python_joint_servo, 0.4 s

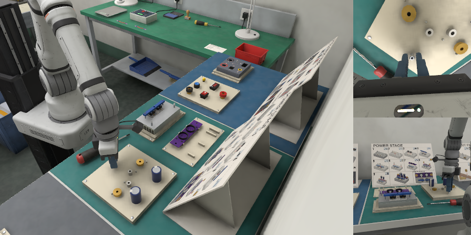R joints 29 15 123 0 42 -62, 423 -200 42, 0 1 -100, 53 -85 0, 16. Torso joints 418. Camera 790 -610 671, -28 71 -65, 92 39 3
arm.servo_j([0.507, 0.260, 2.148, 0.009, 0.736, -1.074])
arm.gripper.move(0.016)
torso.move(0.418)

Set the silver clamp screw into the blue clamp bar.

arm.servo_j([0.507, 0.243, 2.141, 0.008, 0.759, -1.074])
arm.gripper.move(0.007)
